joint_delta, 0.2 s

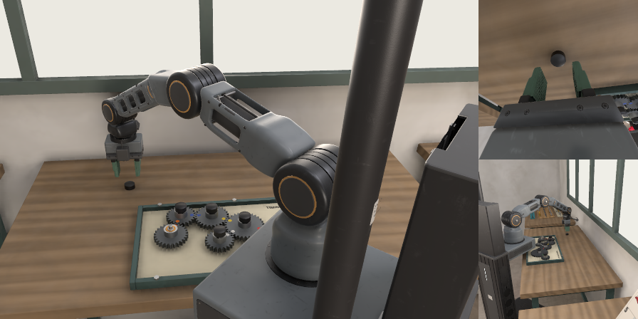R joints 7 68 52 0 60 40, 668 -78 61, 0 0 -100, -74 -67 0, 46. Torso joints 579. Base. Camera -186 577 710, 50 -70 -51, -81 -59 2

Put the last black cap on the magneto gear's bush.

R500501502500496500500 B500500500
